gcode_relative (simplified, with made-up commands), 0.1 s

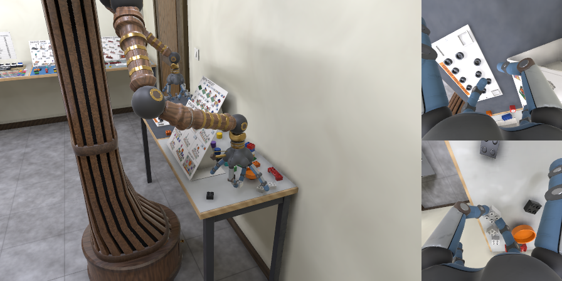R 447 -516 63, 3 -5 -100, 83 55 0, 24, tips 0 -21 178, 138 0 164, 1 23 178, -138 0 164. L 484 551 119, 0 0 -100, 92 38 0, 40, tips 0 30 179, 146 0 157, 0 -30 178, -146 0 157. Base. Camera -114 -1546 864, 34 82 -45, 92 -38 0

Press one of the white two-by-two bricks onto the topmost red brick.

T1 G91 G1 X5.9 Y7.4 Z22.6 A0.0 B0.1 C-0.2 S9.7
T1 M100 (index) -2.4 0.0 1.3
T1 M100 (ring) 2.1 0.0 1.0
T2 G91 G1 X0.0 Y0.0 Z0.0 A0.0 B0.0 C0.0 S40.7
